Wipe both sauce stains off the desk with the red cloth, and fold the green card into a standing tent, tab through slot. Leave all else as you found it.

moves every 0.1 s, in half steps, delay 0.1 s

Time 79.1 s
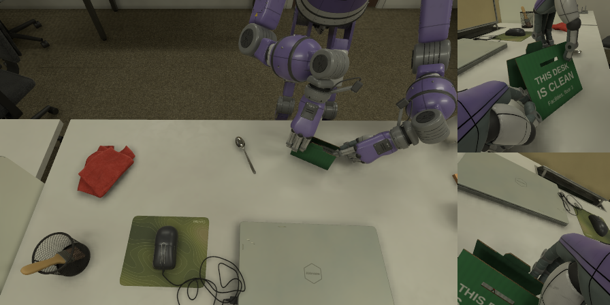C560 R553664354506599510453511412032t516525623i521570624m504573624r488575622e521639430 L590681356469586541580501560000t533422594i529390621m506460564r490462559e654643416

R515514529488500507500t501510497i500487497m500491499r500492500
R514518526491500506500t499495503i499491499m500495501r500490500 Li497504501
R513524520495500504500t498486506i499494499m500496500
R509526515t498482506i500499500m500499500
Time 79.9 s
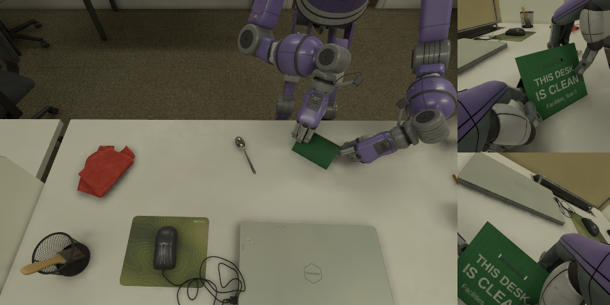C560 R557669362500600500453500412024t515526623i521565625m504566625r488562622e520644437 L590681356469586541580501560000t533422594i529390621m506460564r490462559e654643416

Rt501500500i500499500
hold
Rt500499500 L498500499501500498500
Ri500500501m500501500 L498496499502500497500i495506502
L499496497503504495500t499501501i496504502
L504494491503510495500i498503502
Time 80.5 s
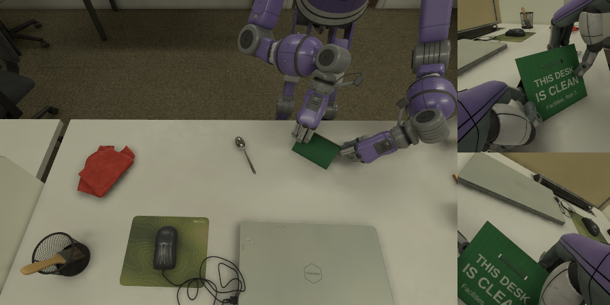C560 R557669362500600500453500412025t515525624i521566625m504565625r488561622e520644437 L590681356469586541580500559000t533422594i526393622m506460564r490462559e654643416

L506496483503516495500i499502501
Ri500500499 L508498477503522495500i500501501
L506500480502520497500t501500500i500501500
Li501500500
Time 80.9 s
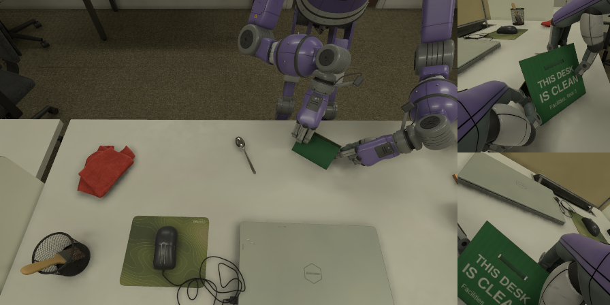C560 R557669362500600500453500412026t515525624i521566625m504566625r488561622e520644437 L591680353477585547587497549000t532423595i526394623m506460564r490462559e650637408

Rt500500501
L500502500i501499500
Li501498499
hold
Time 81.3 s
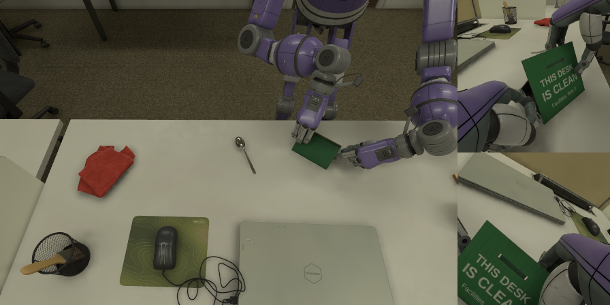C560 R557669362500600500453500412027t515523625i521566625m504566625r488561622e520644437 L592680352478585547588496547000t533423595i527394623m506460564r490462559e650636407

Li501498499
L500502500i501498499
L499504497497500501500
L499506497496500502500
